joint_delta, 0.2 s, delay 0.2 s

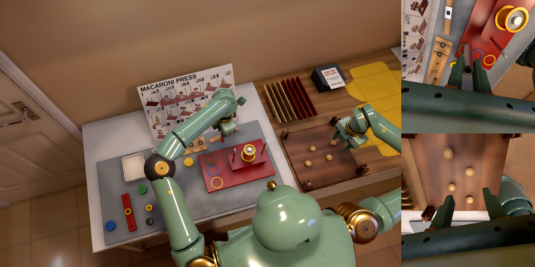R joints 131 86 -108 122 -124 122 -109, 385 -407 182, 0 0 -100, -97 -23 0, 50. L joints 127 12 -103 78 151 -109 18, 531 39 258, 0 1 -100, -98 -18 0, 17. Torso joints 252. Base. Camera 75 193 1240, 43 -6 -90, -26 -96 -5

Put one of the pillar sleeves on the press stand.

R500500500500501499500500 L560369510412592474633491 B500500500
